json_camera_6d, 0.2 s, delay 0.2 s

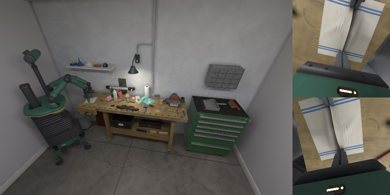R -983 76 2047, 0 85 53, 100 -3 5, 2. L -992 -8 2182, 0 85 53, -100 3 -5, 2. Base. Camera 1163, 0 -85 -53
{"right": {"position": [-0.983, 0.076, 2.047], "rotation": [-0.059, -0.526, 0.848, 0.998, -0.034, 0.049], "gripper": 0.002}, "left": {"position": [-0.992, -0.008, 2.182], "rotation": [0.063, 0.528, -0.847, -0.998, 0.034, -0.053], "gripper": 0.002}, "base": [0.000, 0.000, 0.000]}

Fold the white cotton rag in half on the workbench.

{"right": {"position": [-0.957, 0.023, 2.014], "rotation": [-0.059, -0.525, 0.849, 0.997, -0.074, 0.023], "gripper": 0.001}, "left": {"position": [-0.966, -0.061, 2.150], "rotation": [0.059, 0.530, -0.846, -0.997, 0.072, -0.024], "gripper": 0.000}, "base": [0.000, 0.000, 0.000]}
